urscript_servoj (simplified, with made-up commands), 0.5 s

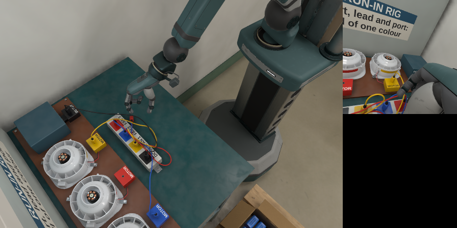R joints 7 26 121 -11 31, 617 -33 170, 23 28 -93, 86 -51 6, 27, tips 15 17 124, 15 76 125, 7 43 74. Torso joints 652. Camera 793 427 914, -29 -44 -85, -83 56 -1
servoj([0.1140, 0.4457, 2.1077, -0.1938, 0.5395])
rq_move(182)
set_thumb([0.015, 0.017, 0.124])
set_index([0.015, 0.076, 0.125])
set_middle([0.007, 0.043, 0.074])
set_torso([0.652])

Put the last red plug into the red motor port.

servoj([0.3231, 0.5228, 2.0900, -0.1564, 0.1966])
rq_move(181)
set_thumb([0.015, 0.017, 0.125])
set_index([0.015, 0.077, 0.125])
